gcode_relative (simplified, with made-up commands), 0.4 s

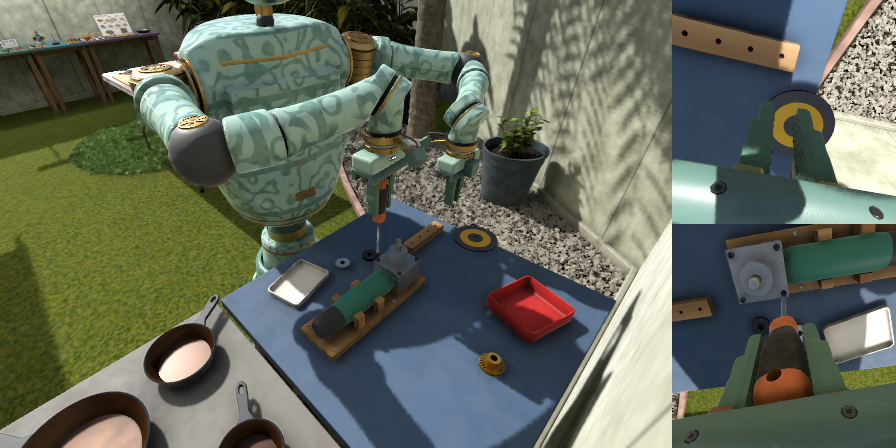R 415 16 214, -1 -1 -100, 19 -98 0, 30. L 394 281 114, 0 -1 -100, -11 99 -1, 17. Base. Camera 839 -375 585, -67 45 -58, 59 81 -5

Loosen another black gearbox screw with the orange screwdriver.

T1 G91 G1 X0.7 Y0.7 Z0.3 A-0.2 B-0.5 C-50.9 S0.0
